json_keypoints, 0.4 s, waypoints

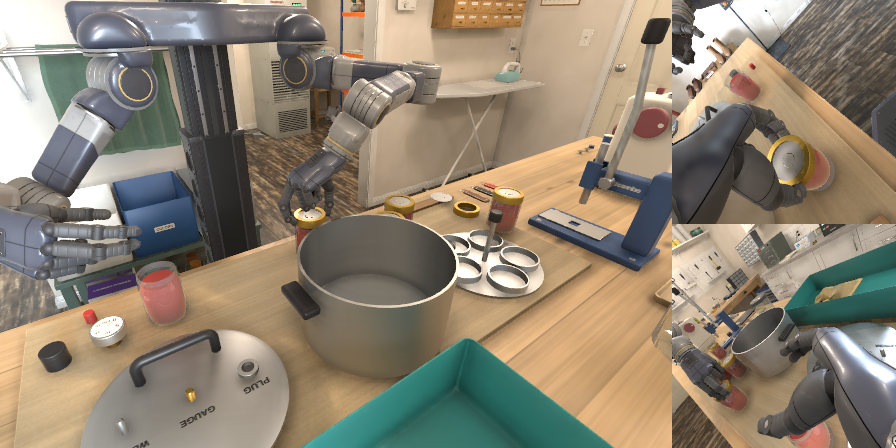R 455 -298 204, -24 91 -34, 97 26 1, 80, tips 15 -1 124, 24 94 126, 6 94 125, -10 40 66, -21 39 59. L 412 26 106, 0 1 -100, 19 98 1, 57, tips 15 -9 124, 23 -82 125, 6 -82 125, -10 -43 56, -22 -42 50. Base. Camera 966 -279 450, -72 48 -50, 55 83 0
{"right": {"points": [483.6, -407.1, 244.6, 406.3, -311.1, 203.4, 502.9, -285.0, 204.2], "thumb": [15.2, -1.0, 124.5], "index": [24.0, 94.2, 125.5], "middle": [6.2, 94.1, 125.3], "ring": [-9.7, 40.1, 66.1], "little": [-21.1, 39.1, 59.4]}, "left": {"points": [412.1, 25.2, 226.3, 419.6, 64.3, 106.7, 405.0, -11.5, 105.9], "thumb": [15.5, -9.5, 124.2], "index": [23.3, -81.5, 125.0], "middle": [6.0, -81.7, 124.7], "ring": [-10.1, -43.1, 55.6], "little": [-22.0, -42.1, 50.4]}, "base": [0.0, 0.0, 0.000]}

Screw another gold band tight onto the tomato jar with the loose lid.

{"right": {"points": [484.5, -407.0, 244.4, 407.1, -311.0, 203.3, 503.7, -284.9, 204.0], "index": [24.0, 94.3, 125.5], "middle": [6.2, 93.9, 125.2], "ring": [-9.8, 40.2, 66.1], "little": [-21.3, 39.5, 59.0]}, "left": {"points": [411.7, 26.5, 223.7, 439.5, 43.0, 104.0, 384.1, 14.4, 103.4], "thumb": [15.5, -38.6, 119.2], "index": [22.1, -67.5, 123.5], "middle": [6.1, -67.1, 121.5], "ring": [-10.2, -43.4, 55.5], "little": [-21.3, -41.2, 50.9]}, "base": [-0.2, 0.0, 0.000]}
